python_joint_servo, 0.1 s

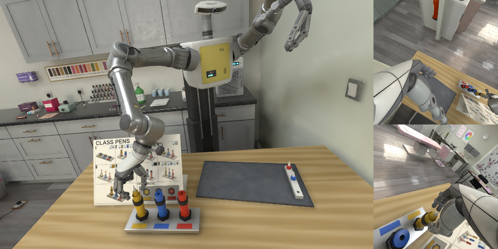R joints 78 81 -115 71 -105 59 -70, 552 -684 140, 0 1 -100, -2 -100 -1, 40, tips 14 22 134, 26 78 135, 7 78 135, -11 43 69. L joints 111 2 -31 32 71 -101 80, 694 -204 586, -43 -54 -73, -79 -17 59, 104, tips 9 10 133, 25 -112 135, 6 -113 135, -11 -113 131. Torso joints 893. Base. Camera 1109 -708 593, -83 38 -40, 46 88 -12
right.servo_j([1.362, 1.413, -2.003, 1.238, -1.837, 1.036, -1.225])
right.gripper.move(0.040)
right.move_thumb(0.014, 0.022, 0.134)
right.move_index(0.026, 0.078, 0.135)
right.move_middle(0.007, 0.078, 0.135)
right.move_ring(-0.011, 0.043, 0.069)
left.servo_j([1.934, 0.035, -0.540, 0.552, 1.242, -1.756, 1.404])
left.gripper.move(0.104)
left.move_thumb(0.009, 0.010, 0.133)
left.move_index(0.025, -0.112, 0.135)
left.move_middle(0.006, -0.113, 0.135)
left.move_ring(-0.011, -0.113, 0.131)
torso.move(0.893)
base.move(0.000, 0.000, 0.000)

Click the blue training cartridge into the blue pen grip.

right.servo_j([1.377, 1.427, -2.001, 1.252, -1.839, 1.050, -1.232])
right.gripper.move(0.037)
right.move_thumb(0.014, 0.024, 0.134)
right.move_middle(0.007, 0.077, 0.135)
right.move_ring(-0.011, 0.043, 0.070)
left.servo_j([1.932, 0.035, -0.540, 0.556, 1.241, -1.757, 1.406])
